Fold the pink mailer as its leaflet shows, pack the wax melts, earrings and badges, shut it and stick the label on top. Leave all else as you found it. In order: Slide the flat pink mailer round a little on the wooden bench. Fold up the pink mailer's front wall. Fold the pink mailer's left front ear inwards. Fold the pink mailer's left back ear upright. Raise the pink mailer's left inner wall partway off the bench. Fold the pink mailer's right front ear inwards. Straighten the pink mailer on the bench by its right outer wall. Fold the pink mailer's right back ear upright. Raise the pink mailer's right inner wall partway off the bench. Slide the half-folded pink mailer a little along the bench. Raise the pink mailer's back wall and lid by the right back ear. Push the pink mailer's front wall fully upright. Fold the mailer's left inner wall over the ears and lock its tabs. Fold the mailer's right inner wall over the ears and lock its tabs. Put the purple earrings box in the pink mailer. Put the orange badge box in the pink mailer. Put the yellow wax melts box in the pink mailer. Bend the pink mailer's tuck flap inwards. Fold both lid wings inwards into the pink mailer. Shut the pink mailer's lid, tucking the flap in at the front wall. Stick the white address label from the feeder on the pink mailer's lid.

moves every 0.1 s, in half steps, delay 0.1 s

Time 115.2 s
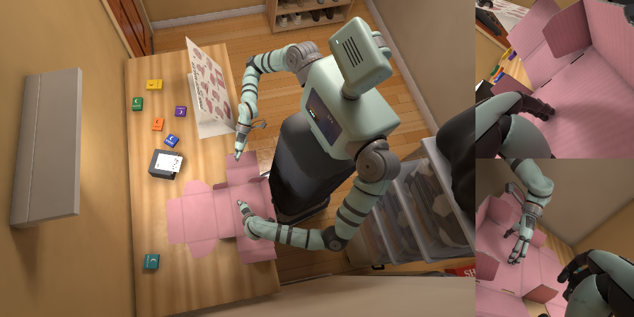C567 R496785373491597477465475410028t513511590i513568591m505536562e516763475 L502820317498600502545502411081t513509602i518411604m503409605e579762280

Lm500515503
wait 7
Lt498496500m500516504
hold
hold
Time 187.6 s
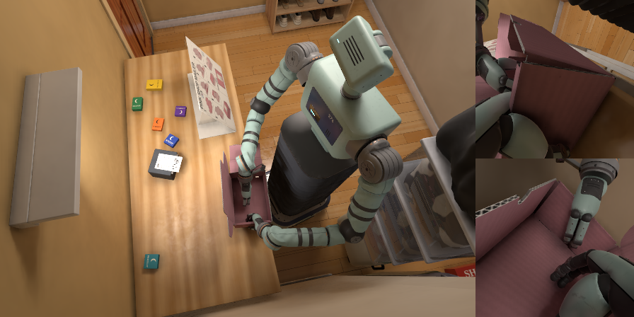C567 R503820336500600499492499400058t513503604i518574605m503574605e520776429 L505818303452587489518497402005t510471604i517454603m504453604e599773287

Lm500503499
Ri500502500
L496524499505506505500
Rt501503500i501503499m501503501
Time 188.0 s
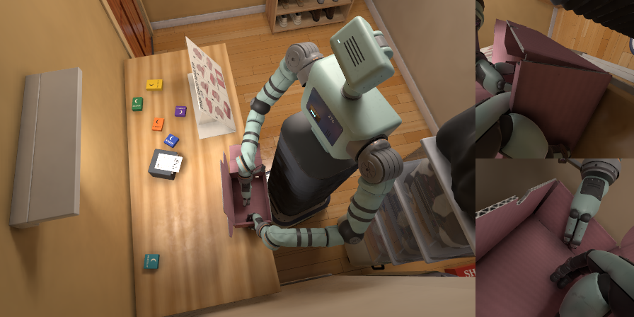C567 R503820335500600499492499400058t512502605i517573605m503573605e520776429 L505818303452587490514496401005t510472604i517455603m504454603e598773287

hold
Rt501504500i501504499m501503501
R498514500i500501500
R498474500i499499501m500504502e484492509
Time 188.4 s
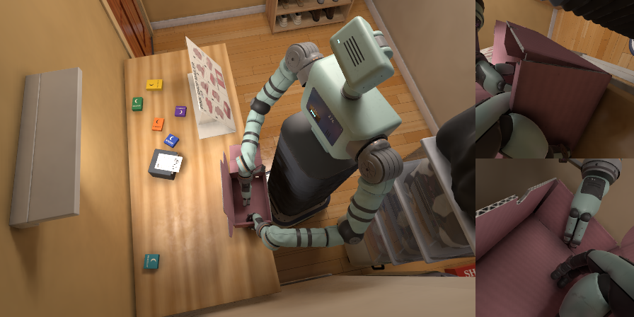C567 R503820335499600500492500400060t513503604i518576604m504574605e520776429 L505818303452587490514496401005t510472604i517455603m504454603e598773287

R498424500
R495390503t499500500m499500500
R497386514t499498500m500498499 L496522499
R498406545m500498499
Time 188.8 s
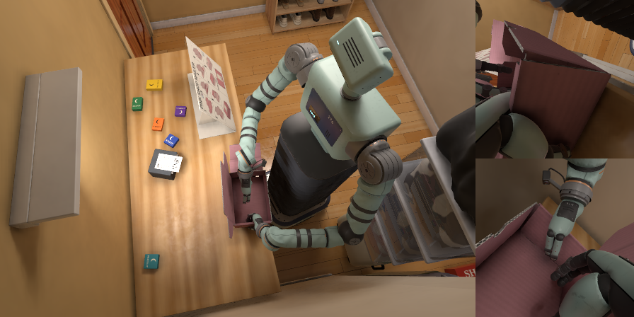C567 R504800337500600500492500400057t513505605i517575605m503576606e513772430 L505818303452587491513497401005t510471604i517454603m504453604e598773287

R499430580 L496522501
R500446602
R501454609
R498462610e502482603
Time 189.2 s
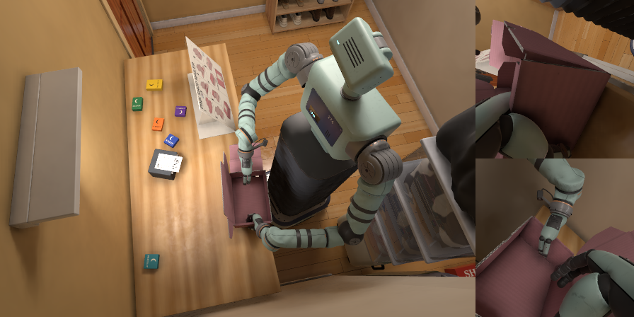C567 R504787355499600499492499400058t513504605i517575605m504575605e510770443 L505818303452587491513497401005t511471604i517454603m504453604e598773287

R494468611e511476607
R489476614498502500500e525472618
R485488615494506501500e554472627
R489510614476516505500e627494632
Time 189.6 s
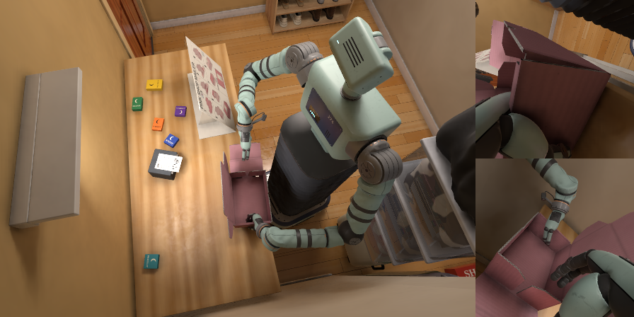C567 R503781383499600496489496401058t513504605i517575605m504575605e517764474 L505818303452587491513497401005t511471604i517454603m504453604e598773287

R494532611459528511500e708506624
R499564598451534516500e742506582
R500590576449536517500e717492535
R499598543455534517500e649494502
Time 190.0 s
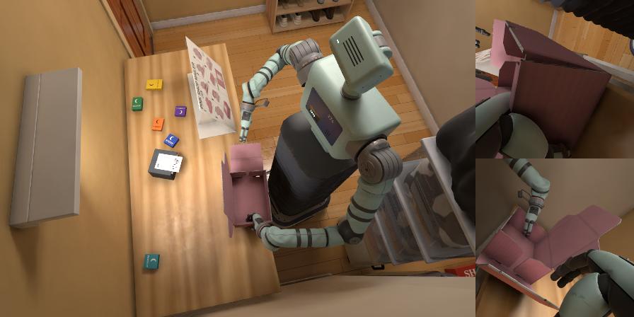C567 R503793402485591462470459414058t512504605i517575605m504575605e562764492 L505818303452587491513497401005t511471604i517455603m504453604e598773287

R499594512464530515500e586506480
R501590496471526510500e578532441
R500552480480518508500e564536434
R502502462488508508500t500499500i500501500m500501500e527520461 L497524497
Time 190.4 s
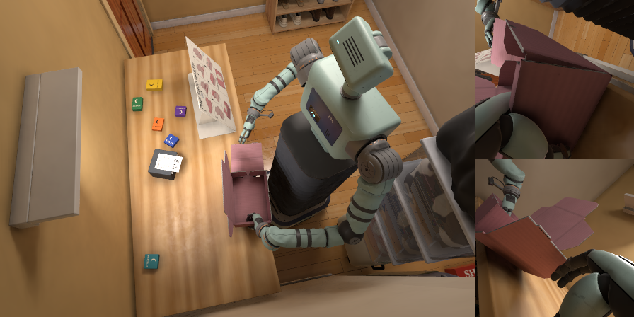C567 R503810402469578446460438433058t512504605i517575605m504575605e579769482 L505818303452587491513497401005t511471604i517454603m504453604e598773287

R501472451492502507500
R499460447493500505500t500498500i500501500
R500460443493498505500m500501500
R500462436493496505500t500498500i500502500m500502500
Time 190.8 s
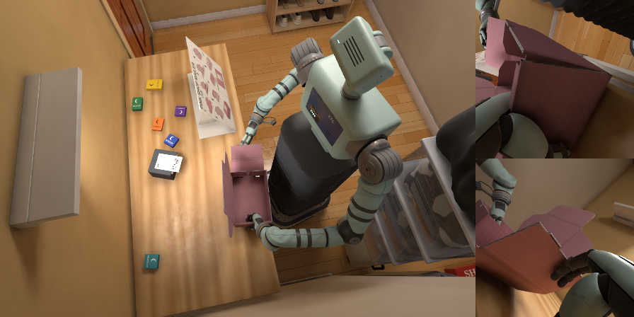C567 R504803391465573442463432437060t512503605i517576606m503576605e578772479 L505818303452587491513497401005t511471604i517454603m504453604e598772287

R499470430493496503500
R500478426496496501500
R500486424498494502500e507532432
R502492425498494502500i501501500e502528433
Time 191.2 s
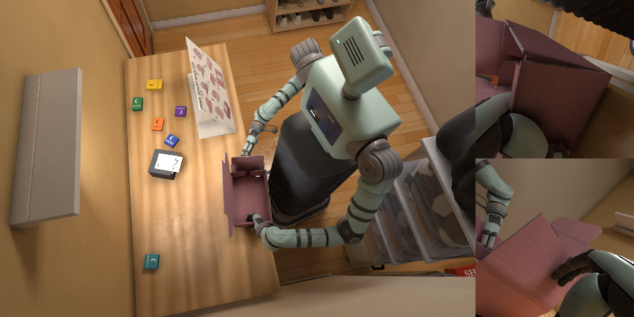C567 R505798378466571438466429438063t512501605i517577606m503577605e576776472 L505818303452587491513497401005t511471604i517454603m504453604e598772287

R501498431498494502500e491522447
R499504438498492500500t500501500i501500500m500499500e478516462
R497510448502490498500t500503500i500499500e466512478
R495514456505490497500t501508500i500495500m500497500e460510487
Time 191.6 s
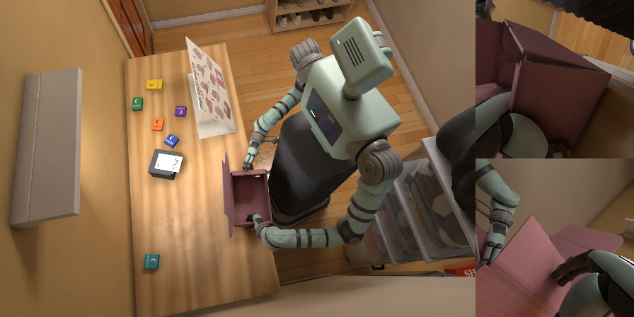C567 R506798362469570435470428437062t512502605i517577606m503577605e572782459 L505818303452587491513497401005t511471604i517454604m504453604e598772287

R493520466513488497500t501518499i500489500m500493499e463510484
R490524471523484497500t501524497i500484499m500490499e464510480
R491526477535476499500t501523496i500483498m500489499e441508489
R490526481542470503500t501497500i501500500m500500501e424506493
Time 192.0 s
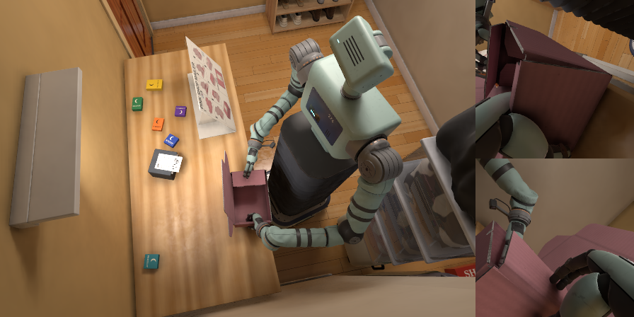C567 R505802358477578441476437426043t511513604i517567605m504569604e566784456 L505818304452587490513496401005t510472604i517455603m504453604e598772287

R488528481548470506500t502499500i501501500m500502501
R490532479551474509500t501502500i501500500m500501500
R493528486550480513500t501501500i500499500m500499500
R493528492548486515500t501508500i500495500m500497500 L497522497
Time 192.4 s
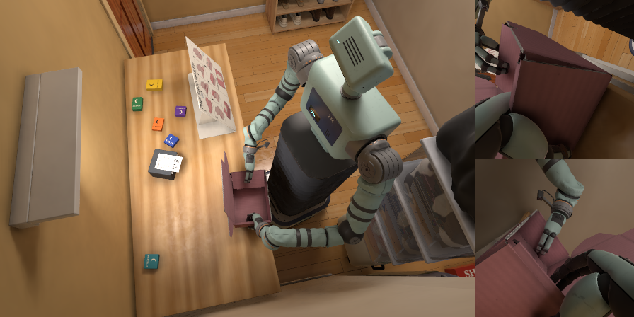C567 R504808356479594471499470404046t513511604i517570605m503570605e549785450 L505818303452587490514496401005t510472604i517455603m504454603e598773287

R491534496542494515500t500508500i500493500
R491522496531500517500t499507500e482500482
R492514498521502517500t499508499i500495500m500497500e485498495
R492514500515500518500t499509499i500495500m500497500
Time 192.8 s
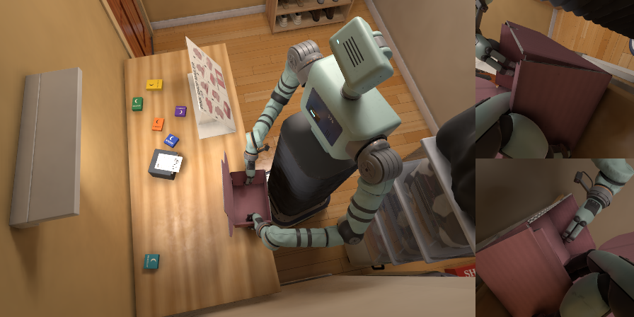C567 R503813357468594494502495400036t513516604i517564605m503566605e545785446 L505818303452587490514496401005t510472604i517455603m504454603e598773287

R492510500509498516500t500509498i500494499m500496499
R494508501503496515500t500510498i500493499m500496499
R493506503501498515500t500510498i500493499m500496499
R493502503499500512500t500510498i500492499m500497500
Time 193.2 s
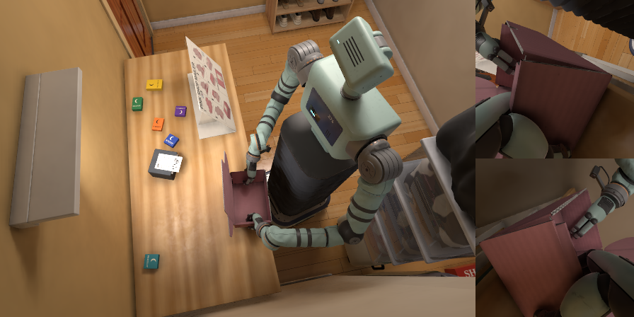C567 R502815358458590497504498400028t513521603i518561605m503561604e545785447 L505818303452587490514496401005t510472604i517455603m504454603e598773287

R491500502500500510500t500510498i500491498m500497500
R489500504500500510500t500510498i499489498m500497500
R489498504t500511497i499487497m500496499
R491498504500500502500t500511497i499486497m500495499
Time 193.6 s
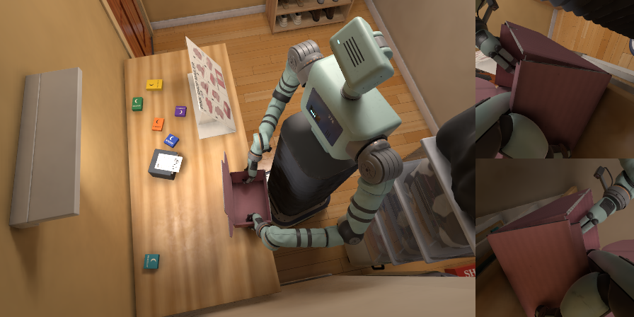C567 R502814358450587496504498400022t513525603i518560605m503559604e547785449 L505818303452587490513496401005t510472604i517455603m504454603e598773287

R491498504t500511497i499486496m500494498
Rt500512497i499485496
R491500502t500512497i499484496m500494499
Rt500513496i499484495m500493498
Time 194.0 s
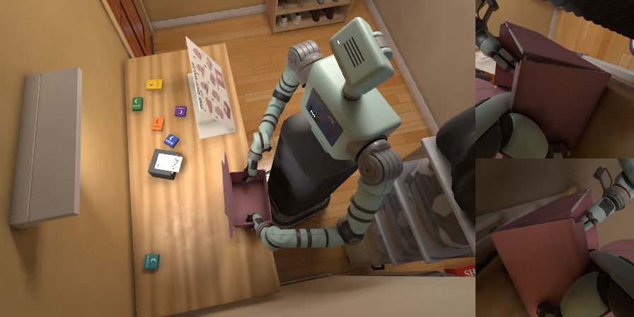C567 R501814359450586496505498400017t513528603i518558605m503557604e547785450 L505818303452587490513496401005t510472604i517455603m504454603e598773287

Rt500514496i499483495m500492498
Rt500515495i499482494m500492497
Rt501516494i499482494m501492497
Rt501518494i499482494m501492497
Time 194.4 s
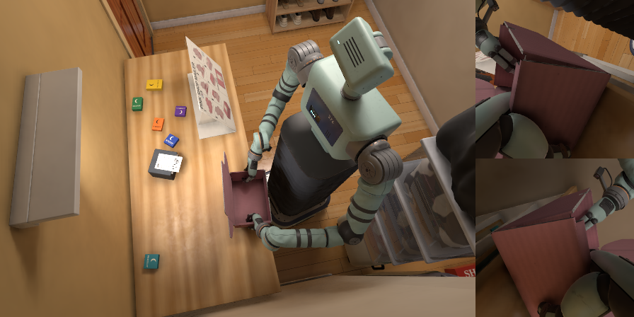C567 R501814359450586496504498400014t512529603i518555605m503555604e547785450 L505818303452587490513496401005t510472604i517455603m504454603e598773287

hold
Rt501519493i499481493m500491497
Rt502521491i499480492m500490496
Rt502522491i498479492m500489496
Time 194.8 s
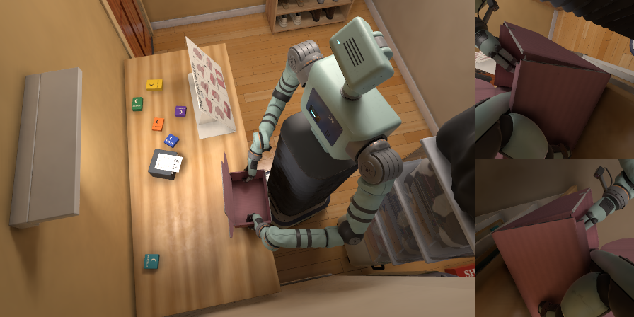C567 R501814359450586496504498400012t513530603i519554605m504554604e547785450 L505818303452587490513496401005t510472604i517455603m504454603e598773287

R494500499t502523490i497479491
hold
hold
hold
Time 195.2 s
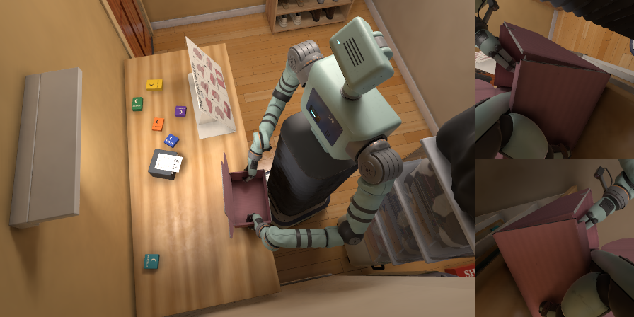C567 R501814359450586496504498400009t511530603i513552604m504553604e547785450 L505818303452587491513496401005t510472604i517455603m504454603e598773287

R492502498498498500500
R490512500490494500500t503520491i503483493m500492496
R487522501482490498500t503519492
R488526499478488497500t502518493i503485494m500493497
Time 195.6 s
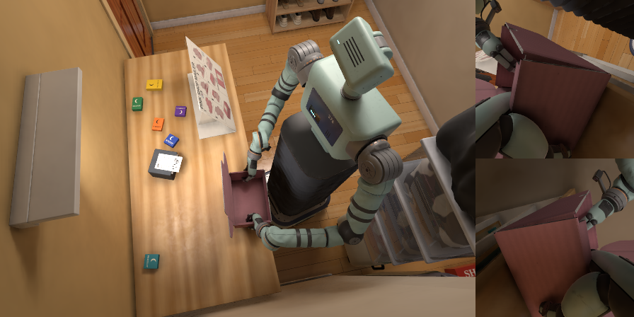C567 R501815359450586491507494400009t511530603i515552604m504552604e546784452 L505818303452587490514496401005t510472604i517455603m504454603e598773287

R488526499480488498500t504519492i501487495m500495498
R487528501488492499500t504520492
Ri499490496m500498499
Rt504521492
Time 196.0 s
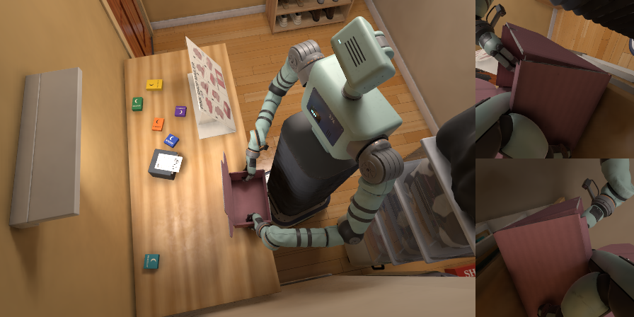C567 R501816359452586481511484402009t511527603i517548604m503549603e542782457 L505818303452587489514496401005t510472604i517455603m504454603e597773287

R487526503495494503500
R487526501502498502500
R488528499509502504500i501492497
R488526497513504505500t504519493
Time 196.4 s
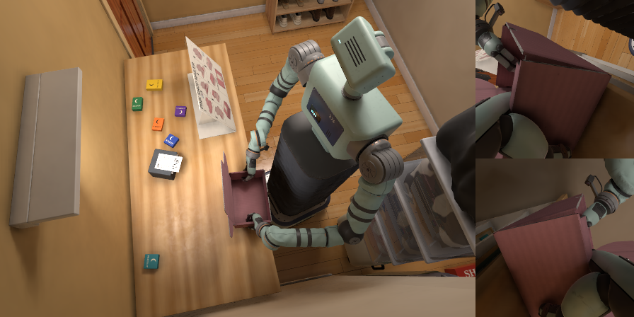C567 R501816359452587488508490401006t511529603i517547603m503549603e544784454 L505818303452587489514495401005t510472604i517455603m504454603e597773287

R489524495514506503500
R489524495
R489524495502498502500
hold
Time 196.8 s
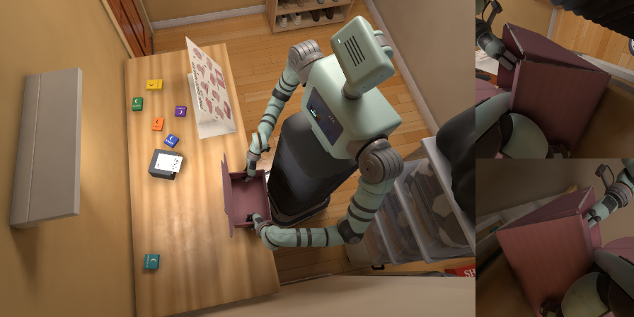C567 R500817359451587495505497400005t511530602i518546603m504549603e546785450 L505818303452587489514495401005t510472604i517455603m504454603e597773287

hold
hold
R491522496
R491524496
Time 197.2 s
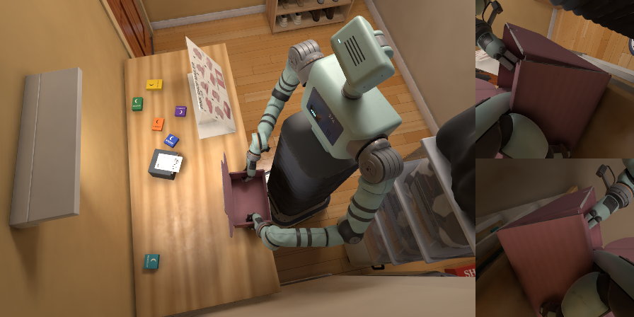C567 R500817359451587495505497400005t510530603i518546603m504549603e546784450 L505818303452587489514495401005t510472604i517455603m504454603e597773287

hold
R491524496t504515495i499495498m500500501
R491526496497498503500t504513496i499496499m500501501
R491526496495496503500t504512496i499497499
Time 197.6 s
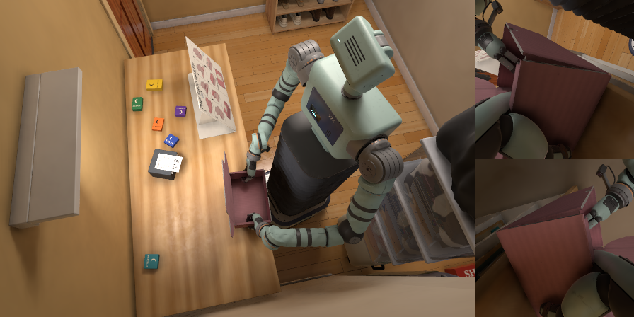C567 R500817359451587494505496400005t510529603i517546603m503549603e546784450 L505818303452587489514495401005t510472604i517455603m504454603e597773287

Rt504512496i500498499m500501500
R490528498497496503500
R492526498t504512496m500501500
Rt504512497i500499500
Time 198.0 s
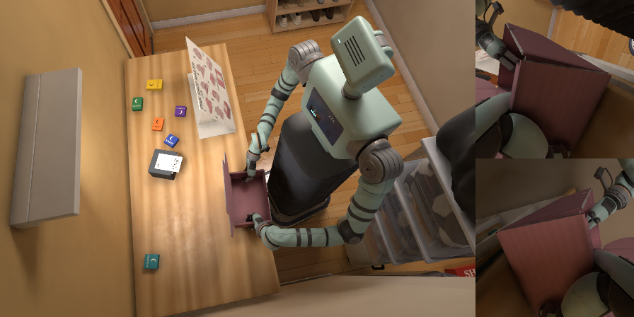C567 R501817359452587492506495400007t510528603i517545603m503550603e545784451 L505818303452587489514495401005t510472604i517455603m504454603e597773287

hold
R490526498501500504500
R490526498505502505500
R490524498509504506500
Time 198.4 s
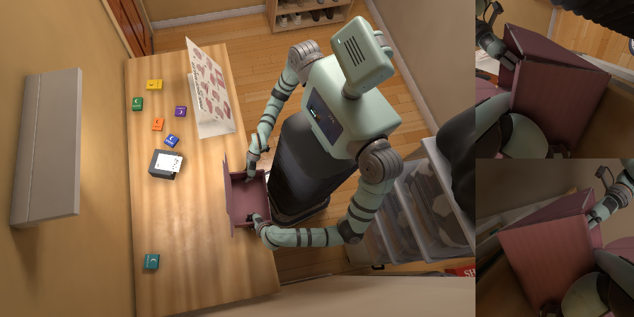C567 R501818359452588494505496400008t510528603i517546603m503550603e545784451 L505818303452587489514495401005t510472604i517455603m504454603e597773287

R491524496511506506500i500499499
R491522496509504506500
R493522496
R492524498t504511497i500499500
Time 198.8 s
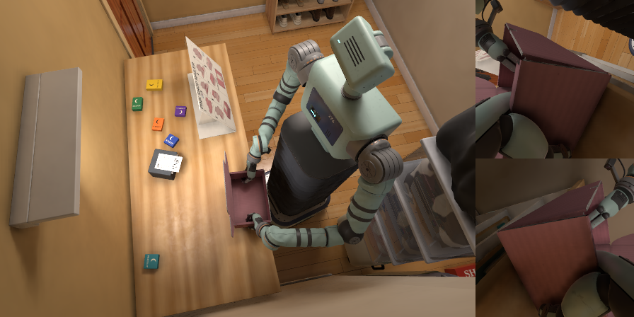C567 R500818359451587502502503400007t510528604i517546603m503550603e548785446 L505818303452587489514495401005t510472604i517455603m504454603e597773287

R492524498
R492526498
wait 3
R492520500t505518493i500495498m500498499
R492512500t505523490i500492496m500496498
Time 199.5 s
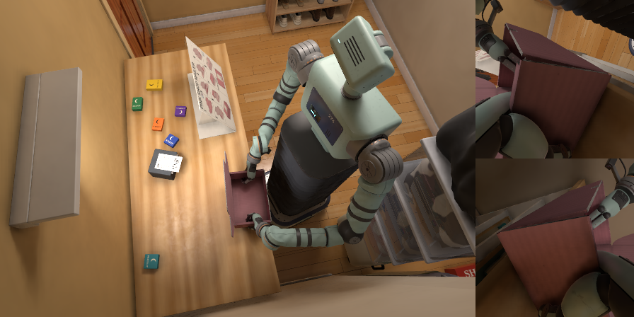C567 R500819359452588502502503400008t510528604i517546603m503550603e548785446 L505818303452587489514495401005t510472604i517455603m504454603e597773287

R492508498t505525490i499490496m500495499
R492506498t505524490
hold
R493506496
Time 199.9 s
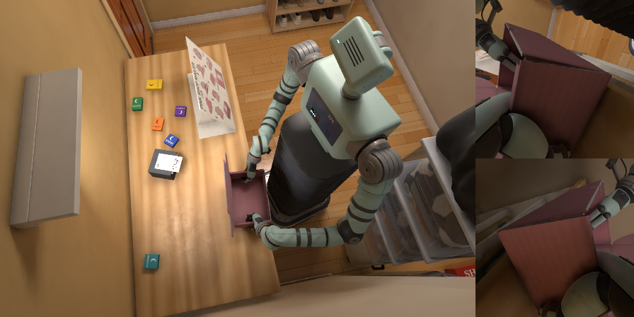C567 R500818359451587503501504400004t511529604i516545603m503547603e548785446 L505818303452587489514495401005t510472604i517455603m504454603e598773287

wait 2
Rt504524489
R495506497
hold
R495508497496498501500t503521491i501492496m500499499
R494514499494496501500t502518493i501493497
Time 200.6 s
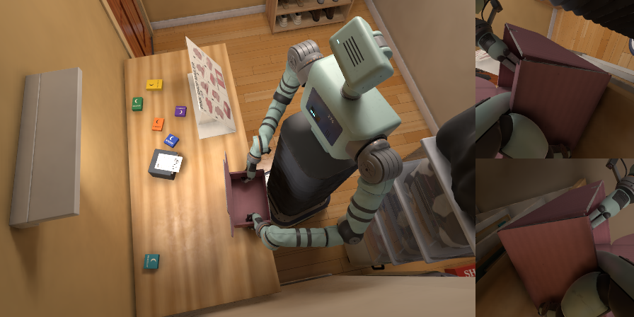C567 R500818359451587502501503400004t511529604i516545603m503547603e548785446 L505818303452587489514495401005t510472604i517455603m504454603e598773287

R494520499491494502500t502517494i501495498m501500500
R494522499489494502500t504516494i500496498m500501500
R494524501491494502500i500497499
R493526503t504517494
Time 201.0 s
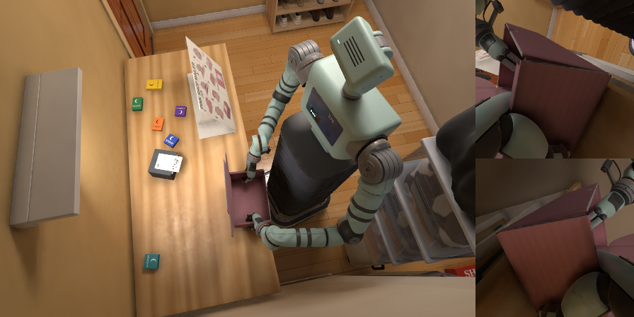C567 R500818359452588498503499400007t510526604i517544602m504548603e547785448 L505818303452587489514495401005t510472604i517455603m504454603e597773287

Rt504517495i500498500m500501501
R491526502t504516495
Ri500499499
hold
R492524500
R492524500499498506500 L497522495505504505500
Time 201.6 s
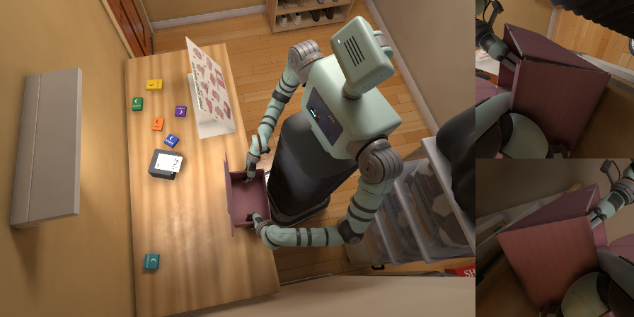C567 R500819359453588498503499400007t510526604i518544603m504549604e546785448 L505818304452587489514495401005t510472604i517455603m504454603e597773287

R492524498503500507500
R492524498505500507500
R492524498503500507500
R493524496 L497524495
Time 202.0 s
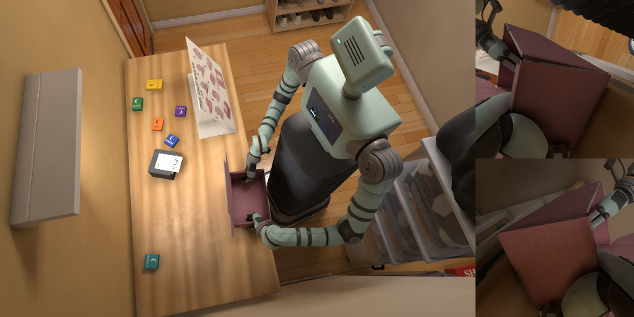C567 R500819359452588502502503400007t510527604i518545603m504549604e548785446 L505819304452587489514495401005t510472604i517455603m504454603e598773287

Rt504514496
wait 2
R493510496 L497510495t504483494i500504498
R486496497i500499500 L493500494505502505500t504484495i500503499m500501500
R461496493499492506500t504513496 L479498493505496507500t504485495
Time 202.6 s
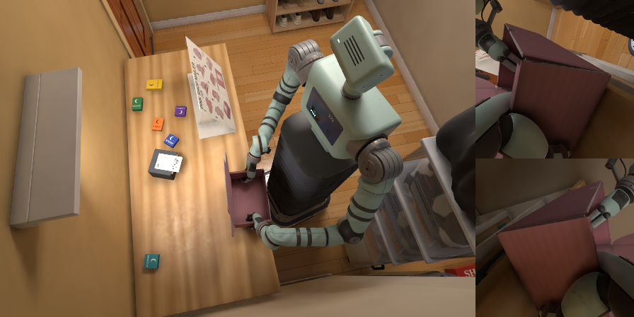C567 R500818359452588502502503400006t511528604i518545603m504549604e547785446 L505818304452587489514495401005t511472604i517455603m504454603e598773287

R437498490497484503500i499497499 L466498497505488505500
R426500492498482502500t502511497 L459500501505486503500t502486495m500501499
R424500493498480502500t501511497 L458500503505484503500i500502499
R424498491498480502500 L458500503503484503500t501486495
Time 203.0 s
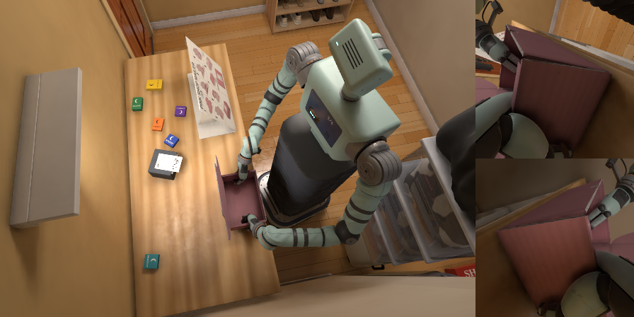C567 R487818357450587497512504401006t512529604i517546604m504549604e530781447 L498818302452587485524496403006t512473604i517455603m504454603e593773289

R424500490498482500500 L458500503503484503500m500499500
R426500490498482500500 L458500503504484501500
R433498489498482502500t500506498i500498499m500501500 L463498502504486501500t501489497i500501500m500500501
R459498493498488502500t500502499i500499500m500501500 L477500503503492503500t500496499m500501500
